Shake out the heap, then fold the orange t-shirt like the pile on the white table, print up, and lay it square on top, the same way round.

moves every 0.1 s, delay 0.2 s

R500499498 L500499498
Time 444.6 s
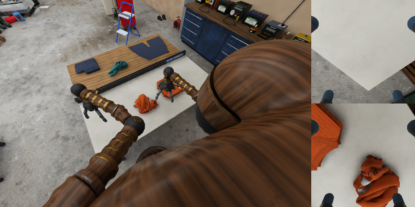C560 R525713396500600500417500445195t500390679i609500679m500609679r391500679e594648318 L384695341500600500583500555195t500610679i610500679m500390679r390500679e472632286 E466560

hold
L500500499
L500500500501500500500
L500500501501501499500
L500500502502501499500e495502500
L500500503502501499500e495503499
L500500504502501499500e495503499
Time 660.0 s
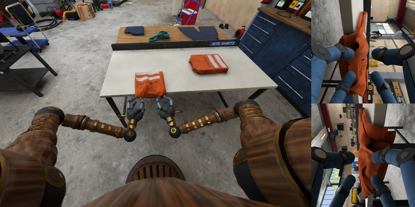C555 R513668374473504596432571479050t500465679i535500679m500535679r465500679e622617319 L464668370508503600430429508050t500535679i535500679m500465678r466500679e368614306 E495555

R501510503t500488500i512500500m500512500r488500500 L500508502t500512500i512500500m500488500r488500500
R501509504 L499507503
R500508505 L499505504500501499500
R500506505 L499504505t500501500
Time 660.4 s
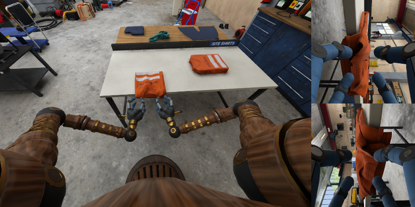C555 R513672375473503596432571479069t500455679i544500679m500544679r456500679e621618318 L464671371508503600430429508069t500545679i544500679m500456678r456500679e369615305 E495555

R500505506500501499500 L499504506
R500503507 L500502506
R499501507500500500500 L500501507
R499500508 L499500508
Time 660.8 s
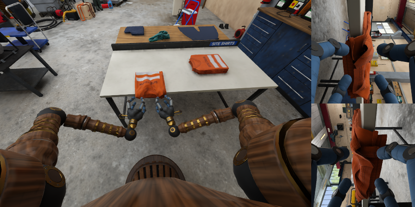C555 R513675378474504597433571479075t500453679i547500679m500547679r453500679e620619319 L463673374509503600429430509075t500547679i547500679m500453678r453500679e370615306 E495555

R499500509 L499499509
R498499510 L499499510
R497499510 L500500510
R497499511 L500500511
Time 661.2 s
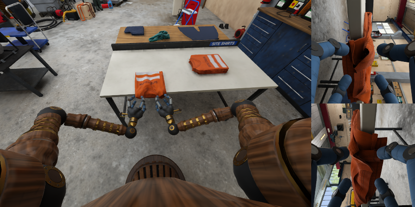C555 R512675382474503597433571479075t500453679i547500679m500547679r453500679e619618320 L463673378509503600429430508075t500547679i547500679m500453678r453500679e370614307 E495555

R498500512 L500499513
R498500512 L500499513
R498499507 L500500507
R499499502
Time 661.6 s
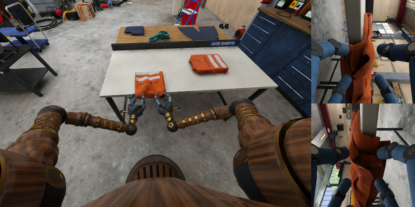C555 R511675388474503597432571479075t500453679i547500679m500547679r453500679e618618321 L463673384509503600429430509075t500547679i547500679m500453678r453500679e371613308 E495555

R500499499
hold
hold
hold
hold
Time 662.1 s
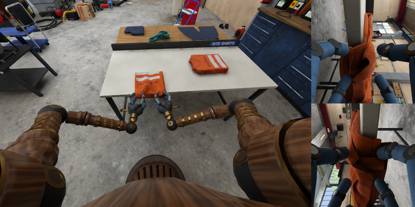C555 R511675389474504596433571479075t500453679i547500679m500547679r453500679e617618321 L463674385509503600429430509075t500547679i547500679m500453678r453500679e371613308 E495555

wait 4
R500494499t500502500i498500500m500497500r502500500 L501494499t500498500i497500500m500501500r502500500
R500488499t500505500i496500500m500495500r505500500 L501489499t500495500i495500500m500504500r505500500
R500486499i496500500 L501488499
R499486499t500503499i495500499m500494498r505500499e501492505 L501489499t500499500i498500500m500501500r501500500
R499487499t500509497i487500496m500486495r513500496 L501490500t500495499i492500498m500506499r507500498
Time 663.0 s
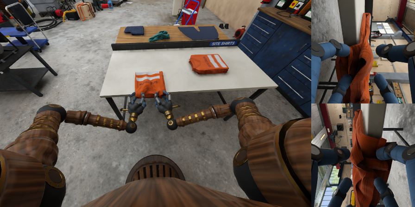C555 R511672389474504596433571479068t500456679i545500679m500544679r456500679e618616322 L463671385509503600429430509069t500544679i544500679m500455679r456500679e370612308 E495555

R499488500t500502500i498500500m500497500r502500500 L500490500t500497500i497500500m500502500r503500500e500493504
R500490500t500506501i496500501m500496501r504500501 L500490499t500492500i493500500m500507500r507500500
R500491500t500508501i494500502m500495502r506500502 L500491499t500490501i491500501m500510501r510500501
R500491500t500502499i496500499m500496499r504500499 L500492501t500495500i495500500m500511500r505500500
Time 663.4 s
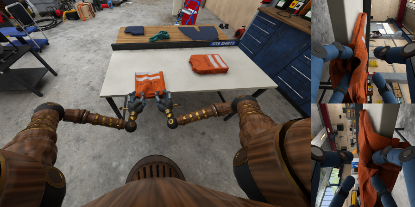C555 R511667389474504596433571479055t500462678i538500678m500536678r463500678e619613323 L464666385509504600429430509059t500538679i539500679m500460678r461500678e369609309 E495555

R499491501t500512495i481500492m500481492r519500492 L500492501t500495500i494500500m500505500r505500500
R499491501t500503501i497500501m500498501r503500501 L500492501t500497499i497500499m500502499r502500499
R499492502t500500502i501500503r499500503 L500492502t500492497i490500496m500508496r510500496
R500493502t500498501i502500502m500502502r498500502 L500493503t500499499i497500499m500502499r502500499
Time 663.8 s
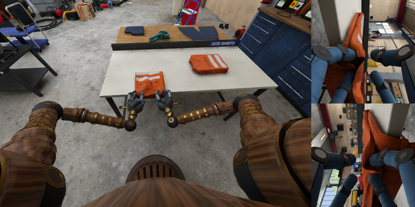C555 R510663390474504596433571479031t500473676i525500675m500524675r476500675e620611324 L464663386509503600429430509042t500530679i531500679m500468679r469500679e368607310 E495555

R500494502t500512494i482500491m500482491r518500491 L499495502t500496498i492500497m500508497r507500497
R500496501t500500501i501500501m500501501r499500501 L499497501t500503502i503500502m500497502r497500502
Rm500507503 L500498500t500501501i501500501m500499501r499500501
Rr489500505 Lt500497499i496500499m500503499r503500499
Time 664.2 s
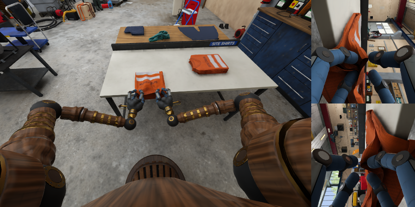C555 R510661391474504596433571479022t500477675i520500674m500519674r481500674e621610324 L463661387509503600429430509033t500527677i525500677m500474676r474500676e368606310 E495555

Lt500502500i503500501m500498501r498500501
Lt500503501r497500502
hold
Lt500501501
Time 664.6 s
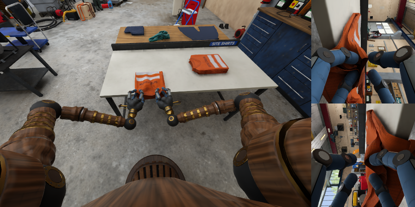C555 R510661391474504596433571479040t500470679i529500679m500530679r471500679e620610324 L463661387509503600429430509037t500529678i528500678m500472678r472500678e368606310 E495555

hold
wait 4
R500501500t500505500i495500500m500496500r505500500 L500500500t500495500i496500500m500503500r505500500
R500503502t500506500 L500502501m500504500
R500503502t500506500i494500500m500495500r506500500 Lt500495500i495500500r506500500
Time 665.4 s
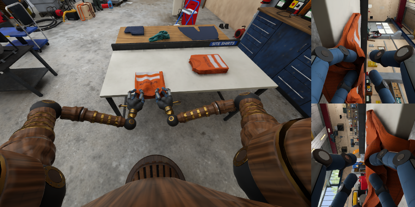C555 R510661391474504596433571479040t500470679i529500679m500530679r470500679e620610324 L463661387509503600429430509040t500530679i529500679m500470678r471500679e368606310 E495555

R500502501t500506500i494500500m500495500r506500500 L500501500t500495500i495500500m500504500r506500500
Rt500506500i494500500m500495500r506500500 Lt500495500i495500500m500504501r506500500
Rt500506499i494500499m500495500r506500499 Lt500495500i495500500m500504501r506500500
Rt500506499i494500499m500495500r506500499 Lt500495500i495500500m500505500r506500500
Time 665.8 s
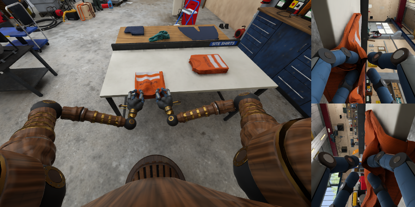C555 R510662392474503596433571479026t500479679i522500679m500524679r477500679e620610324 L463662388509503600429430509028t500522679i524500679m500475679r478500679e368606310 E495555

Rt500505500i495500500m500495500r506500500 Lt500495500i495500500m500506500r506500500
Rt500504500i495500500m500495500r505500500 Lt500495500i494500500m500506500r506500500
Rt500504500i495500500m500495500r505500500 Lt500494499i494500499m500506499r507500499
Rt500505500i494500500m500494500r506500500 Lt500494499i494500499m500507499r507500499
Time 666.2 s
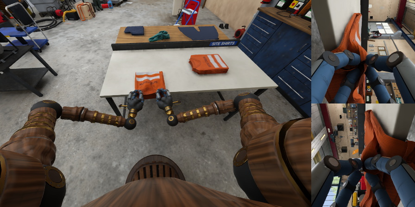C555 R510662392474504596433571479013t500486679i516500679m500518679r484500679e620610324 L463662388509503600429430509016t500516679i518500679m500480680r485500680e368606310 E495555

Rt500505500i494500500m500494500r506500500 Lt500494499i493501499m500507499r507500499
Rt500506499i492500499m500493499r507500499 Lt500494499i493501499m500508498r509500500
R501494498t500508498i493500499m500491498r509500500 L500495498t500498499i497501499m499507498r510500500
R502489496t500504498i496500497m500495497r509500499 L500490497t500492496i488501494m499513494r513499493
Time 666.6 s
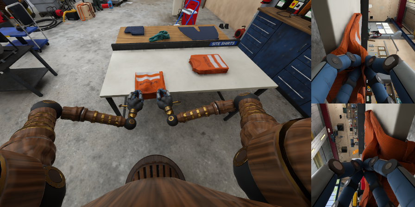C555 R510662392474504596433571479008t500488681i513500681m500515681r489500681e620610324 L463662388509503600429430509011t500513680i516499681m501483681r488500681e368606310 E495555

R502488495t500509495i486499493m501487493r513500494 L500489496t500480488i471501482m499530482r529499479
R501489495t500522487i468500482m501470481r529499481 L501490495t500470479i457501467m498543467r542499463
R501491496t500532478i454500467m501456467r543499466 L501492495t500467476i453501462m499547461r547498458
R501494495t500535474i449500459m501452460r548499459 L500494496r546498459
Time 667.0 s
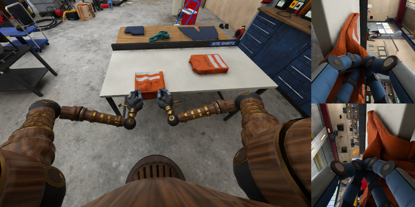C555 R511659391474504596433571479006t500489681i512500682m499514681r492501682e622608324 L464659387509504600429430509007t500512680i515499681m501485681r491502682e367605310 E495555

R501497494m502452460 L500497495m499546462
R502499493r548499459 L501498493
R502499493 L501499493
R502499492 L501499493
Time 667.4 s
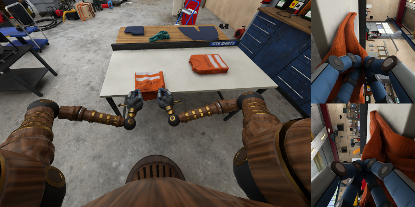C555 R511657389474504596433571479004t500490680i511501682m498513681r492501682e623608323 L464657385509504600429430509006t500511679i514499680m501485681r491502681e366605309 E495555

R502499492 L501499492
R502499492 L501499491
R502499491 L502500491e502501502
R501499491e500500501 L502500491
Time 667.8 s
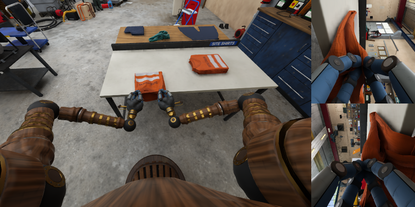C555 R512657386474504596433571479004t500490680i511501682m498513681r492501682e624608322 L464657382509503600429430509006t500511679i514499680m501485681r491502681e366606309 E495555

R501499494e499499502 L501499494
hold
hold
hold
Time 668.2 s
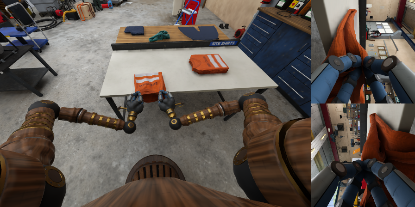C555 R513656383474504596433571479004t500490680i511501682m498513681r492501682e624608322 L465656379509503600429430509006t500511679i514499680m501485681r491502681e367605309 E495555

hold
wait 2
R499485508498500499500 L499485508498500500500
R498470517495500499500 L498470517495500500500
R498465520494500499500 L498465520494500501500
